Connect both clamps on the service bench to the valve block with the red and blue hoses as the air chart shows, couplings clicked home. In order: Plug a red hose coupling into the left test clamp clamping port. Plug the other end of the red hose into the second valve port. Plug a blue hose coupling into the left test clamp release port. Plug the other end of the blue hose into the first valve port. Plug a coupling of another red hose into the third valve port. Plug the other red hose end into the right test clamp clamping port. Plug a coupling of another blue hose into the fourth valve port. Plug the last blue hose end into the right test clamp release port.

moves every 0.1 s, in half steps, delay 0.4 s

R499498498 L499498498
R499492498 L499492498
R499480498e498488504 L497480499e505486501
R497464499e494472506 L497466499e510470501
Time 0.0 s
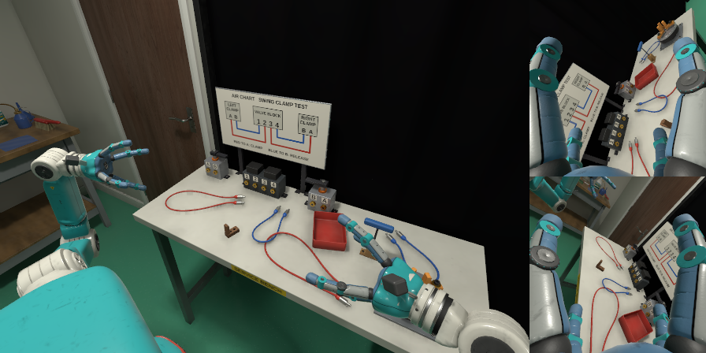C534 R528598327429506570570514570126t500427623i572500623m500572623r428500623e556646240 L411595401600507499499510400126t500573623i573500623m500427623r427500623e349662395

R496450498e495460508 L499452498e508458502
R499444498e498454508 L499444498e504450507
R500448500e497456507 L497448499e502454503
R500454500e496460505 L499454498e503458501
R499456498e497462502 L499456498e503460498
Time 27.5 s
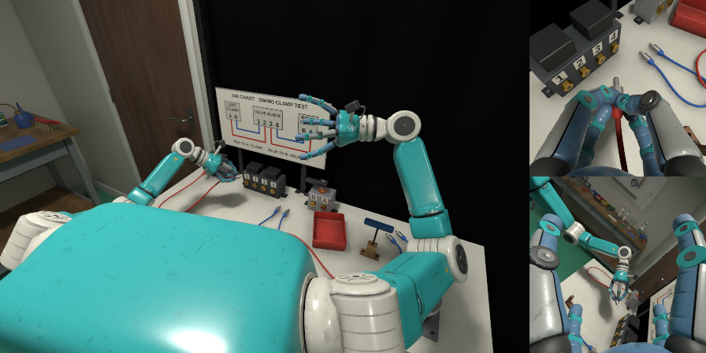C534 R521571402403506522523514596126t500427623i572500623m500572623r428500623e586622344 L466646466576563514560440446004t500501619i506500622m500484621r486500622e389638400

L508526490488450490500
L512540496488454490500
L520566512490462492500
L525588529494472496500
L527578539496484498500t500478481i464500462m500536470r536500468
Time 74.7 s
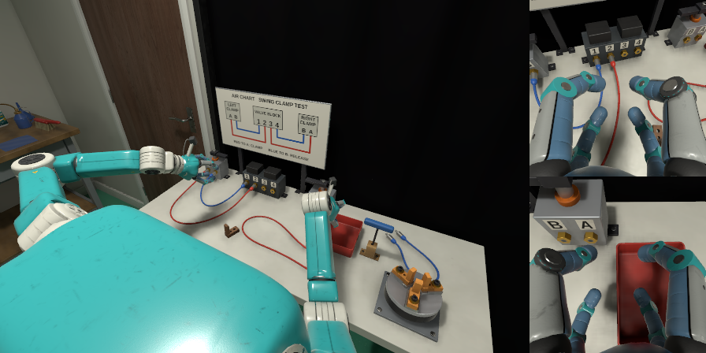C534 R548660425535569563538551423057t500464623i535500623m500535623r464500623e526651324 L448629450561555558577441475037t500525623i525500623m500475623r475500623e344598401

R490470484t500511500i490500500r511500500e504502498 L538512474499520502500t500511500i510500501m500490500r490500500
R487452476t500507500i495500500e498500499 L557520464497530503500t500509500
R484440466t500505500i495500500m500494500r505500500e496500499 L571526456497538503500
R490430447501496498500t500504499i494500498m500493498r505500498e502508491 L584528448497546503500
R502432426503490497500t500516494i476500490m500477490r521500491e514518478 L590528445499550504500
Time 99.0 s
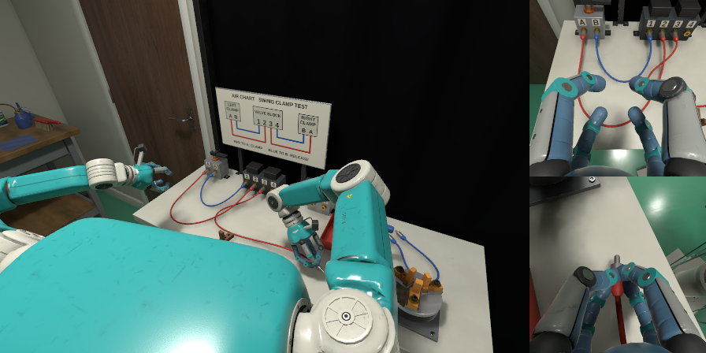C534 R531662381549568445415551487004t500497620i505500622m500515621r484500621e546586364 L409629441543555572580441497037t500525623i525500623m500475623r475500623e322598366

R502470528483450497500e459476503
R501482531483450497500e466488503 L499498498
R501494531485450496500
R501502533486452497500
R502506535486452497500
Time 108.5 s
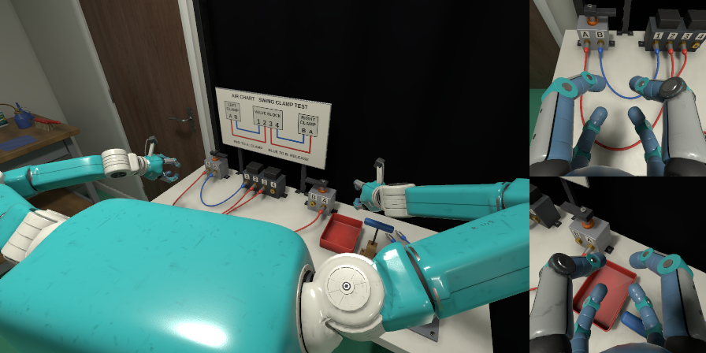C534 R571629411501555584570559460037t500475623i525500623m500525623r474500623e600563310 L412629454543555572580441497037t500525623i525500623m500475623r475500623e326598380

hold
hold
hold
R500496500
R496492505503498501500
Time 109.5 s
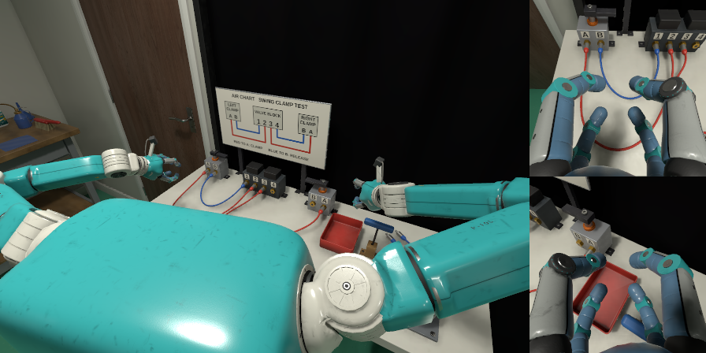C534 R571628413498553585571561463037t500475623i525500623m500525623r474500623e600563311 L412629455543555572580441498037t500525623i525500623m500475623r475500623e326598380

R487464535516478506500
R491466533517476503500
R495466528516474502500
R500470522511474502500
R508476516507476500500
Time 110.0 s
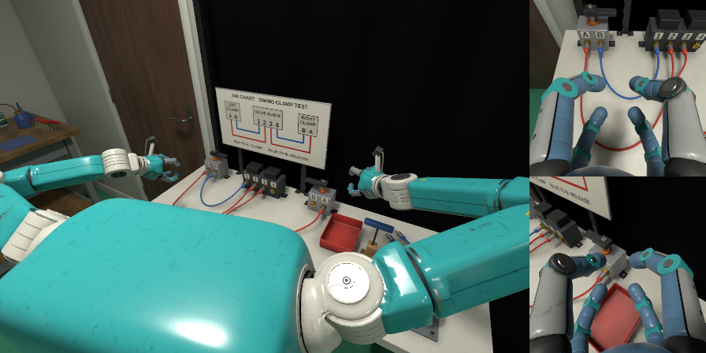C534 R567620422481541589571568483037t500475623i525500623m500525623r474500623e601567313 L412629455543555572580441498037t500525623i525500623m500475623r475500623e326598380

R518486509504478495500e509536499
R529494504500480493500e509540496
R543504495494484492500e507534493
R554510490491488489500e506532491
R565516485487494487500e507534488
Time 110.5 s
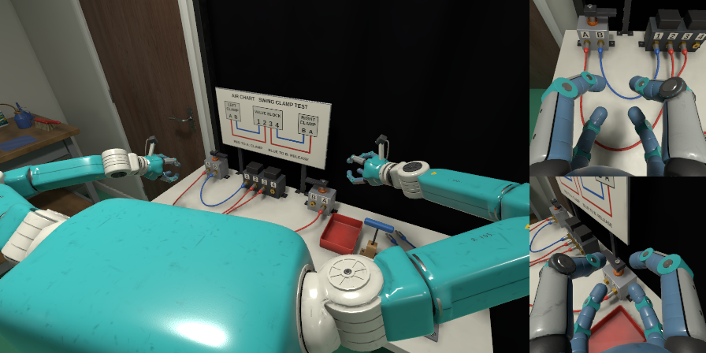C534 R567614428461533586572569506037t500475623i525500623m500525623r474500623e603576313 L412629455543555572580441498037t500525623i525500623m500475623r475500623e326598380

R573522480484500487500e506534484
R579526474482504488500e504528485
R580528468479508487500e504528485
R580526465478510488500e503526483
R578526462480512492500e503520486
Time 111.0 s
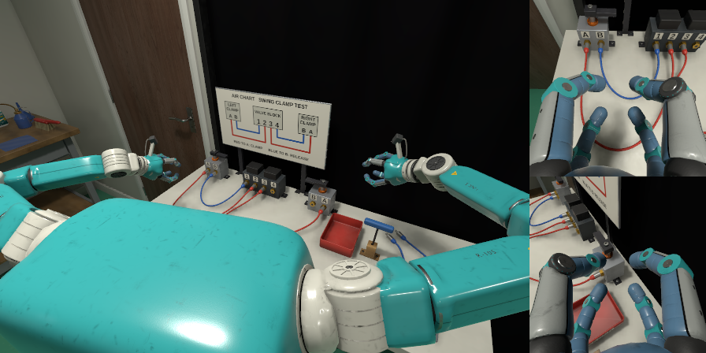C534 R583619425458546578578562506037t500475623i525500623m500525623r474500623e605585311 L412629455543555572580441497037t500525623i525500623m500475623r475500623e326598380

R569524463481512493500e502516489
R558518468484512494500e501512487
R546514472487510494500e501508490
R533510478491508497500e501506494
R520504487493506497500e500506493
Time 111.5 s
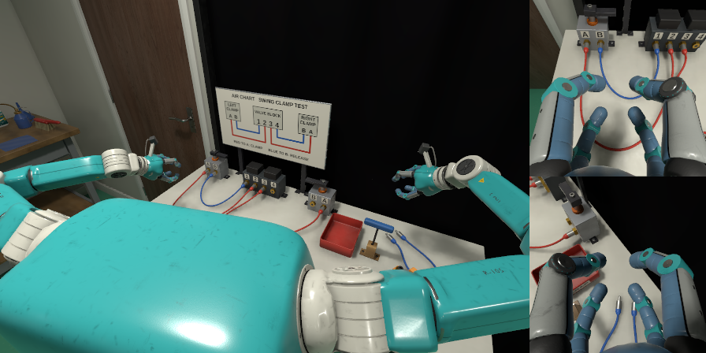C534 R605627416469563571583555487037t500475623i525500623m500525623r474500623e606591307 L412629455543555572580441498037t500525623i525500623m500475623r475500623e326598380

Re500504500
R501498497500500500500
R499498498
hold
hold
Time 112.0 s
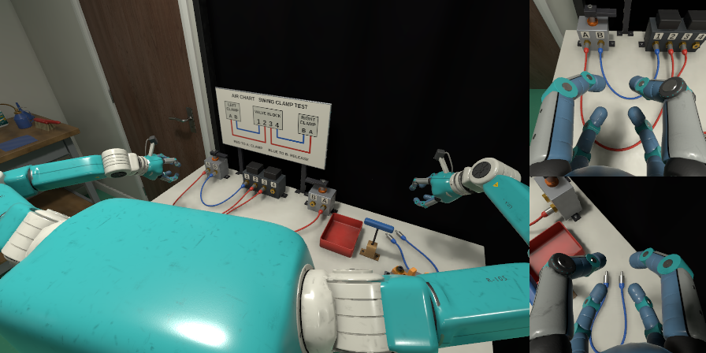C534 R613630412476570568583551477037t500475623i525500623m500525623r474500623e606593305 L412629455543555572580441498037t500525623i525500623m500475623r475500623e326598380

hold
R498514501t500492500i508500500m500507500r493500500
R498534501t500489500i511500500m500510500r490500500
R498554504
R499566506m500506500
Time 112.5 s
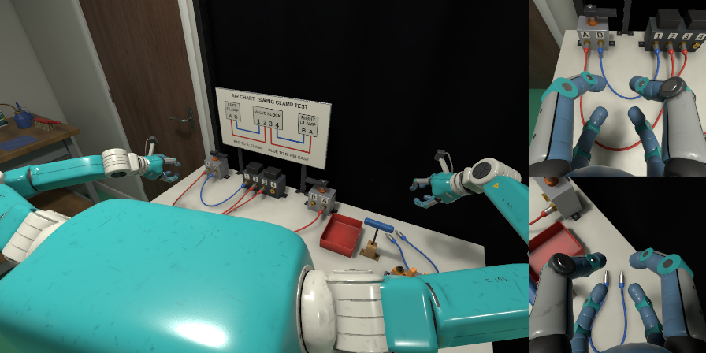C534 R613631411476569568583551478037t500475623i525500623m500525623r474500623e606593305 L412629455543555572580441498037t500525623i525500623m500475623r475500623e326598380

R497578507
R498584504
R499576503
R499562503
R498544501
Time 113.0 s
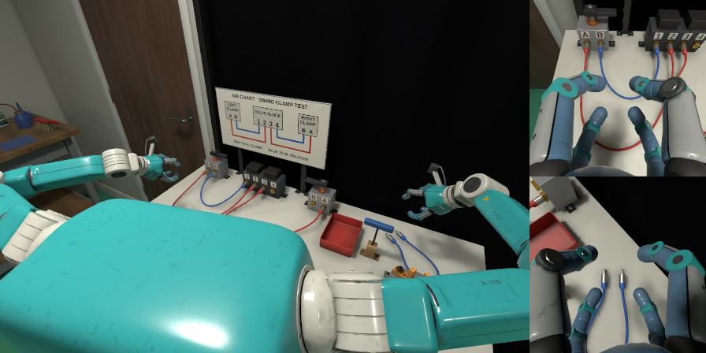C534 R612646413475570567583551478057t500464623i535500623m500535623r465500623e606601307 L412629455543555572580441498037t500525623i525500623m500475623r475500623e326598380

R499530498
R501514497
hold
hold
hold
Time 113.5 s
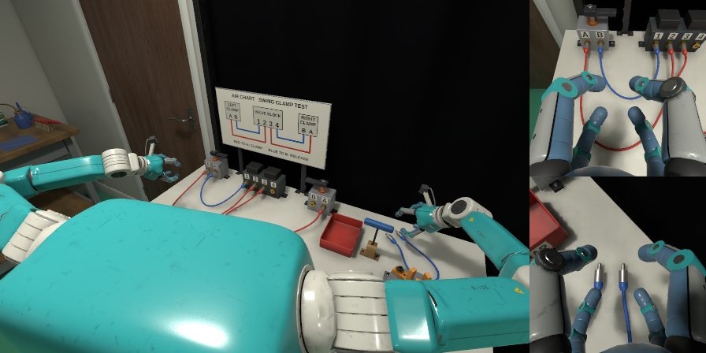C534 R612662414476570567583551478058t500464623i536500623m500536623r465500623e605609309 L412629455543555572580441498037t500525623i525500623m500475623r475500623e326598380

hold
R503510508t500505500i495500500m500495500r505500500
R507526514503500501500
R507544514t500505500i495500500m500495500r505500500
R507552510500502500500t500505500i495500500m500495500r505500500
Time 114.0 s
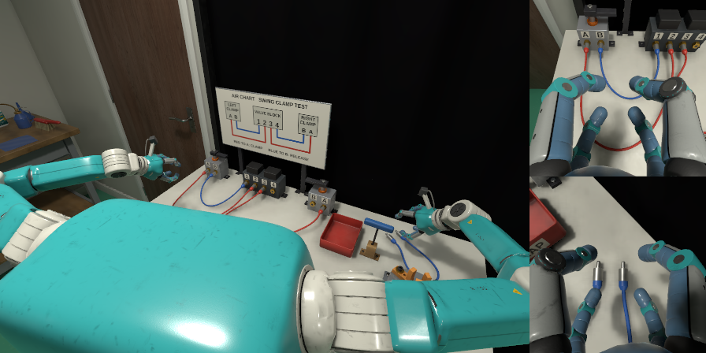C534 R612663413476570567583551478058t500464623i536500623m500536623r465500623e605609309 L412629455543555572580441498037t500525623i525500623m500475623r475500623e326598380

R503548505500502500500t500505500i495500500m500495500r505500500
R501536502t500505500i495500500m500495500r505500500
R500524500t500505500i495500500m500495500r505500500
R500514500t500505500i495500500m500495500r505500500
R499508498t500505500i495500500m500495500r505500500
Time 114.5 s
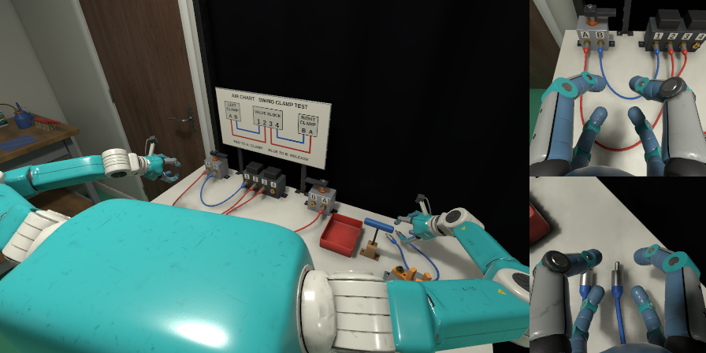C534 R613674417476569568583551477044t500472623i529500623m500529623r471500623e602618314 L412629455543555572580441498037t500525623i525500623m500475623r475500623e326598380

R501504497t500505500i495500500m500495500r505500500
R501504497t500505500i495500500m500495500r505500500
R499506498t500505500i495500500m500495500r505500500
Rt500505500i495500500m500495500r505500500
Rt500505500i495500500m500501500r499500500
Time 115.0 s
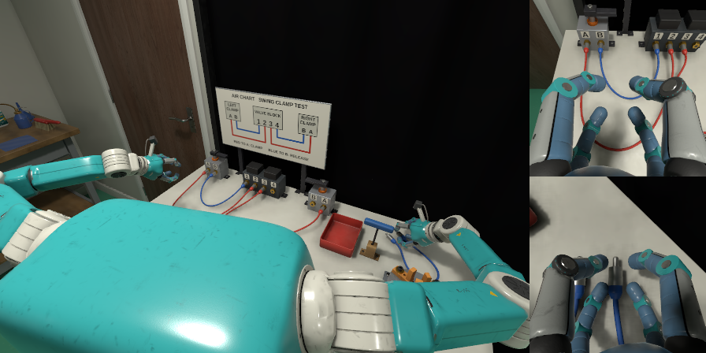C534 R613679417476569568583551477028t500479623i522500623m500521623r479500623e601621315 L412629455543555572580441498037t500525623i525500623m500475623r475500623e326598380

Rt500505500i494500500
Rt500505500i494500500
Rt500505500i494500500
Rt500505500i494500500
Rt500505500i494500500
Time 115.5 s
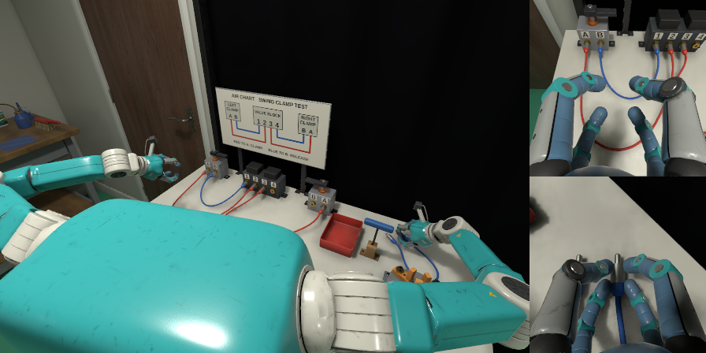C534 R613679417476569568583551477017t500487623i515500624m500517623r482500623e601621315 L412629455543555572580441498037t500525623i525500623m500475623r475500623e326598380

Rt500505500i494500500
Rt500501500i495500499
Rt500515490i477500484m500479489r521500489
R501500497t500528475i462500461m500462470r538500470
R501492497t500535463i457500440m500456452r544500452
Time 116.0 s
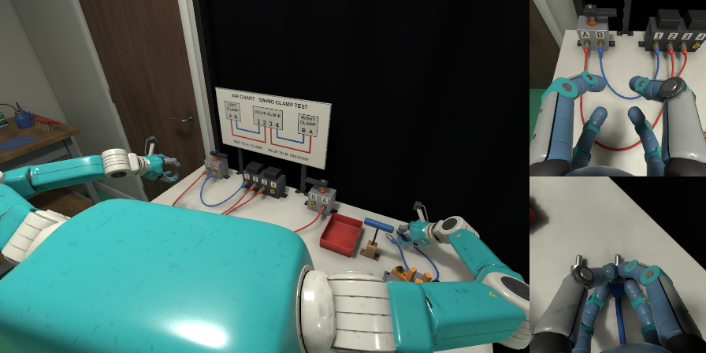C534 R613679417476569568583551477012t500493624i509500625m500518622r482500623e601621315 L412629455543555572580441498037t500525623i525500623m500475623r475500623e326598380

R499482498t500532466i459500443m500458454r543500453
R499462498t500530468i459500444r542500454
R499440498t500526475i461500454m500461463r539500463
R499420498503500501500t500522481i465500465m500466472r534500472
R500406500504500502500
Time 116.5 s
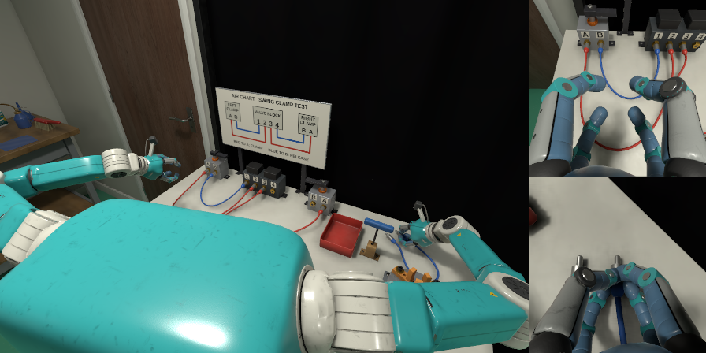C534 R613679416476569568583551477004t500498620i505500622m500515622r485500622e601621315 L412629455543555572580441498037t500525623i525500623m500475623r475500623e326598380

R502396499504500502500
R499392498506500501500
R498388497508500502500
R498388497508500504500e506448487
R497388499507500503500
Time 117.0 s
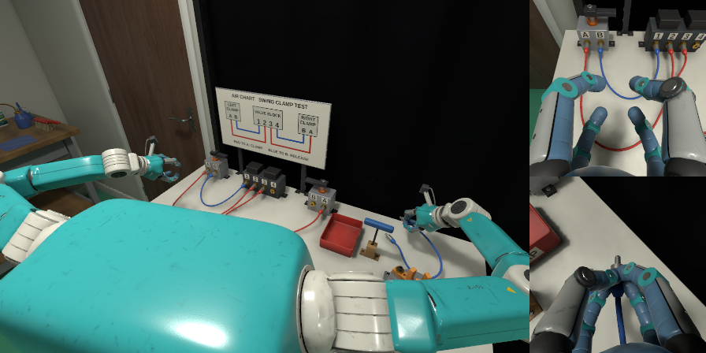C534 R614660417476568569582552478004t500498620i505500622m500515622r485500622e604611312 L412629455543555572580441498037t500525623i525500623m500475623r475500623e326598380

R493390500507502503500
R490392499507502503500
R490388499507502503500
R490390499506504501500
R490390499506504501500
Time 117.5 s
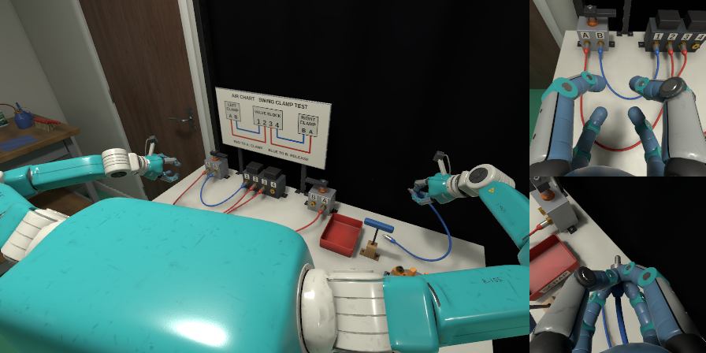C534 R613627417475562574581556481004t500498620i505500622m500515622r485500622e606595307 L412629455543555572580441497037t500525623i525500623m500475623r475500623e326598380

R490390499506504501500
R490390499507504500500
R489390498507504503500
R487388499507504503500
R488390501506504501500
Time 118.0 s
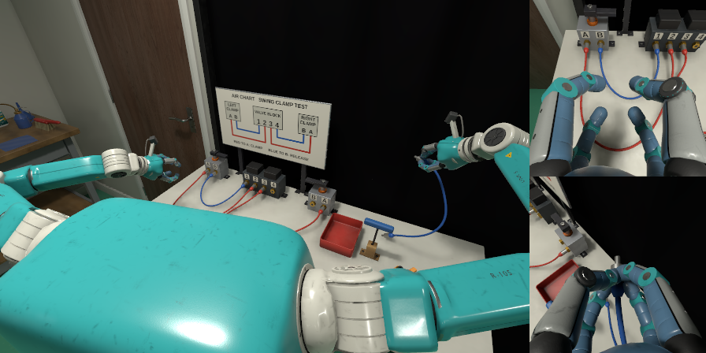C534 R610597417476557578579558482004t500498620i505500622m500515622r485500622e606585307 L412629455543555572580441498037t500525623i525500623m500475623r475500623e326598380

R488392501506504501500
R490404499506504501500
R490422499504502499500
R492442498504502499500
R494460499
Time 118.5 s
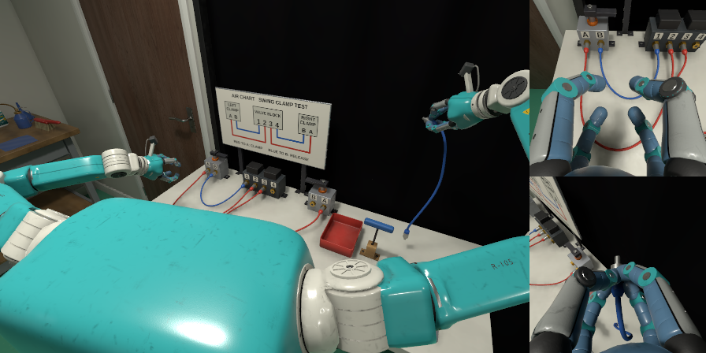C534 R607571417477553582578560483004t500498620i505500622m500515622r485500622e604579311 L412629455543555572580441498037t500525623i525500623m500475623r475500623e326598380

R499478498
hold
hold
hold
hold
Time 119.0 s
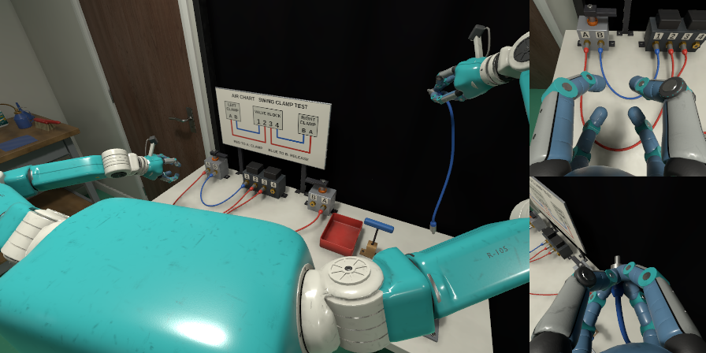C534 R605554418478550584577561483004t500498620i505500622m500515622r485500622e602573318 L412629455543555572580441498037t500525623i525500623m500475623r475500623e326598380

hold
hold
hold
hold
hold
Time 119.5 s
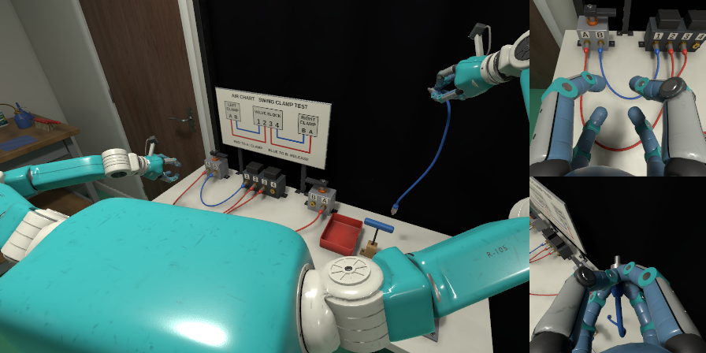C534 R605555418478550584577561483004t500498620i505500622m500515622r485500622e602573318 L412629455543555572580441498037t500525623i525500623m500475623r475500623e326598380

hold
hold
hold
hold
hold
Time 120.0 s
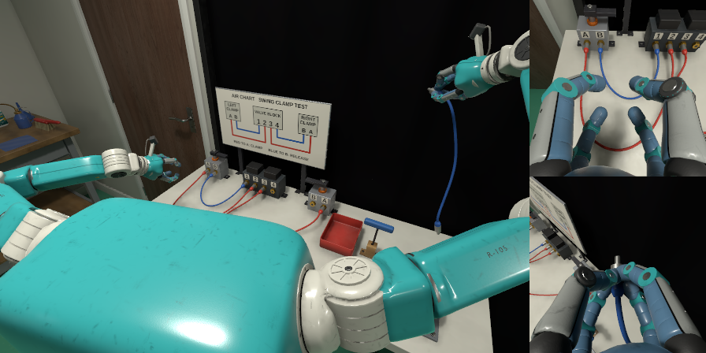C534 R605555418478550584577561483004t500498620i505500622m500515622r485500622e602573318 L412629455543555572580441498037t500525623i525500623m500475623r475500623e326598380

hold
hold
hold
hold
hold
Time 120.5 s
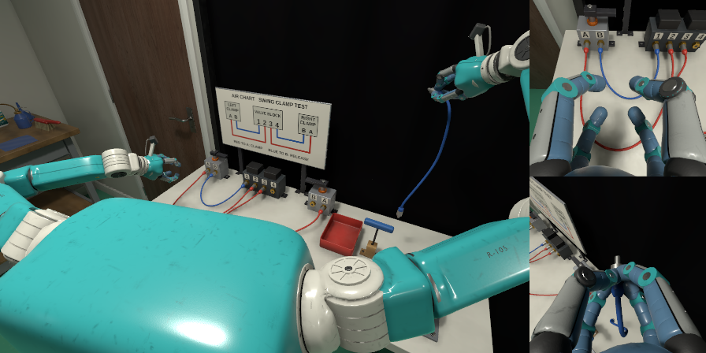C534 R605555418479550584577561483004t500498620i505500622m500515622r485500622e602573318 L412629455543555572580441498037t500525623i525500623m500475623r475500623e326598380

hold
hold
hold
hold
hold
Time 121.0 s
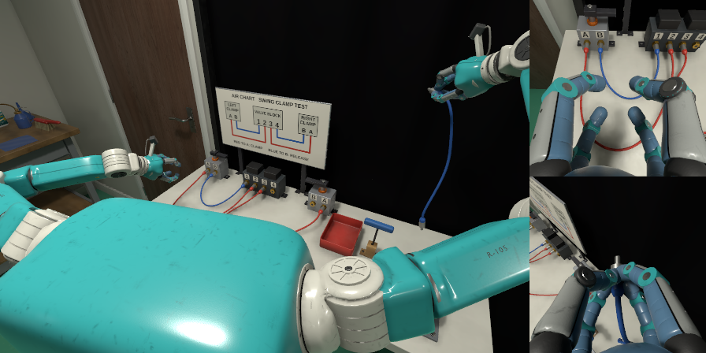C534 R605555418478550584577561483004t500498620i505500622m500515622r485500622e602573318 L412629455543555572580441498037t500525623i525500623m500475623r475500623e326598380

hold
hold
hold
hold
hold
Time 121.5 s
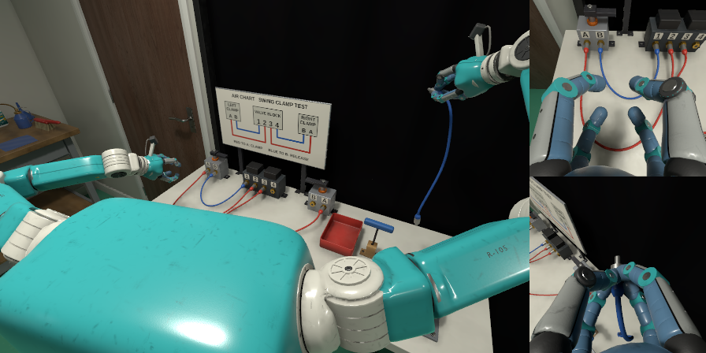C534 R605555418478550584577561483004t500498620i505500622m500515622r485500622e602573318 L412629455543555572580441498037t500525623i525500623m500475623r475500623e326598380

hold
hold
Rr534501472
Rr534501472
Rr534501472
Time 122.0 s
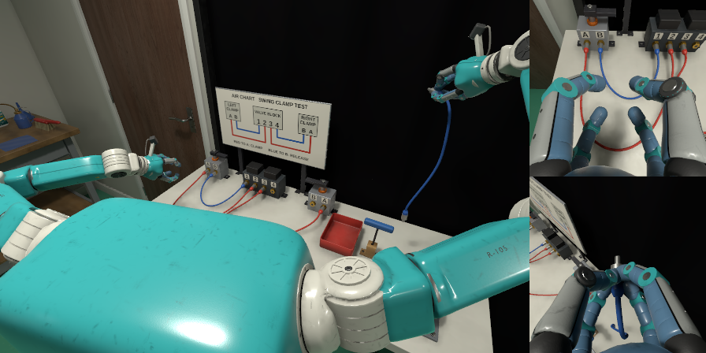C534 R605555418478550584577561483004t500498620i505500622m500515622r485500622e602573318 L412629455543555572580441498037t500525623i525500623m500475623r475500623e326598380

Rr534501472
Rr534501472
Rr534501472
Rr534501472
Rr534501472
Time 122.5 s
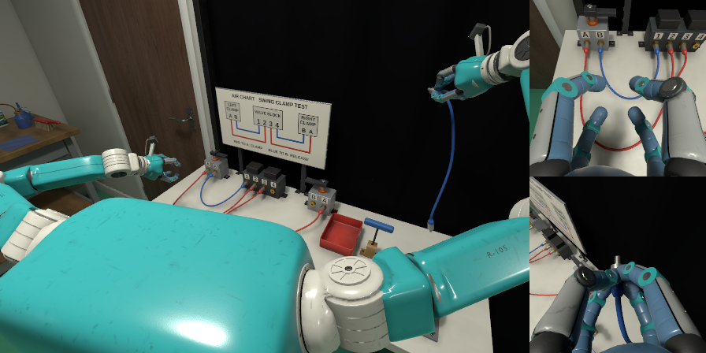C534 R605555418478550584577561483004t500498620i505500622m500515622r485500622e602573318 L412629455543555572580441498037t500525623i525500623m500475623r475500623e326598380

Rr534501472
Rr534501472
Rr534501472
Rr534501472
Rr534501472
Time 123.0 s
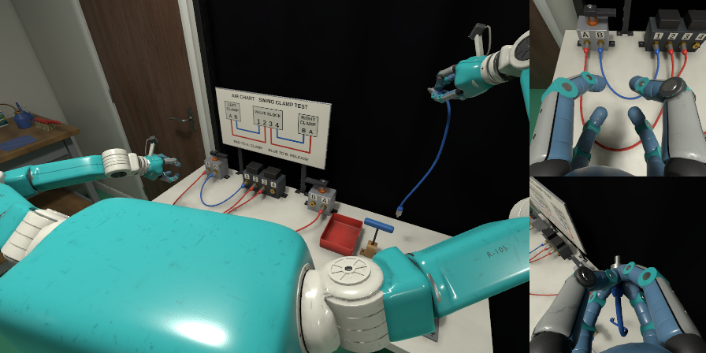C534 R605555418478550584577561483004t500498620i505500622m500515622r485500622e602573318 L412629455543555572580441498037t500525623i525500623m500475623r475500623e326598380

Rr534501472
Rr534501472
Rr534501472
Rr534501472
Rr534501472
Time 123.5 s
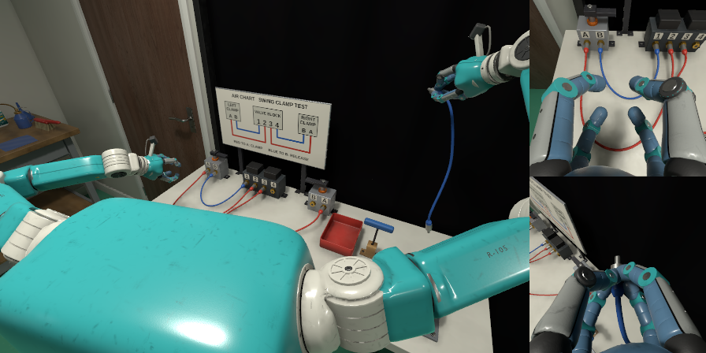C534 R605555418478550584577561483004t500498620i505500622m500515622r485500622e602573318 L412629455543555572580441498037t500525623i525500623m500475623r475500623e326598380

Rr534501472
Rr534501472
Rr534501472
Rr534501472
Rr534501472
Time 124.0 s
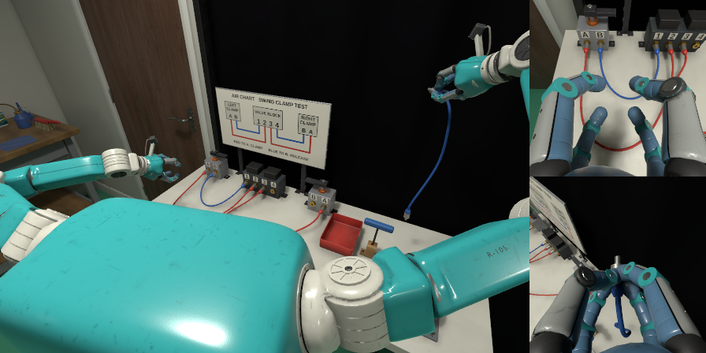C534 R605555418478550584577561483004t500498620i505500622m500515622r485500622e602573318 L412629455543555572580441498037t500525623i525500623m500475623r475500623e326598380

Rr534501472
Rr534501472
Rr534501472
Rr534501472
Rr534501472
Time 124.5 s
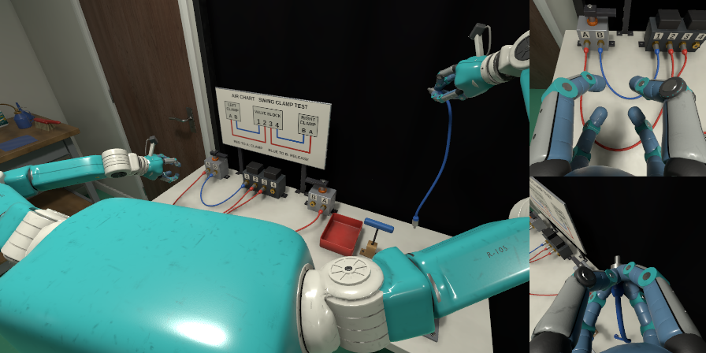C534 R605555418478550584577561483004t500498620i505500622m500515622r485500622e602573318 L412629455543555572580441498037t500525623i525500623m500475623r475500623e326598380

Rr534501472
Rr534501472
Rr534501472
Rr534501472
Rr534501472
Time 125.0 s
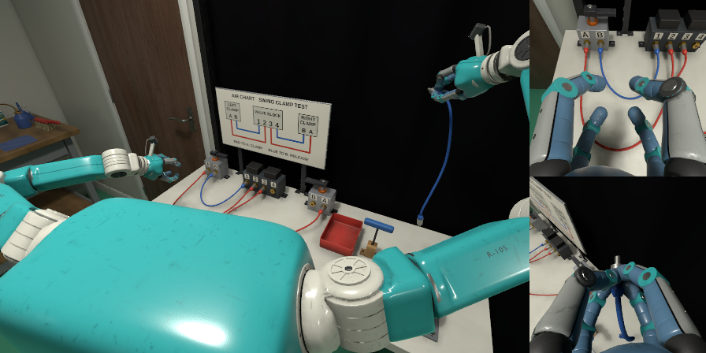C534 R605555418478550584577561483004t500498620i505500622m500515622r485500622e602573318 L412629455543555572580441498037t500525623i525500623m500475623r475500623e326598380

Rr534501472
Rr534501472
Rr534501472
Rr534501472
Rm501466471r534501472
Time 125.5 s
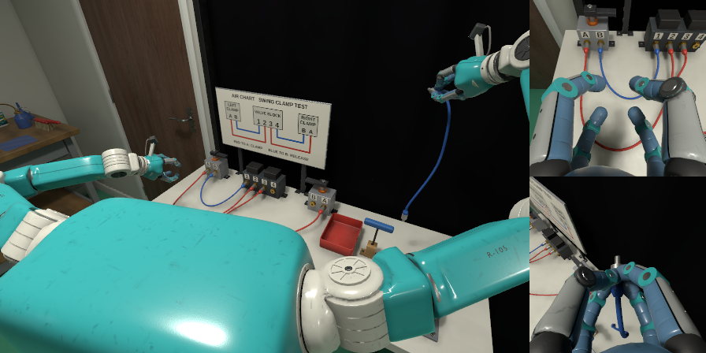C534 R605555418478550584577561483004t500498620i505500622m500515622r485500622e602573318 L412629455543555572580441498037t500525623i525500623m500475623r475500623e326598380

Rm501466471r534501472
Rm501466471r534501472
Rm501466471r534501472
Rm501466471r534501472
Rm501466471r534501472
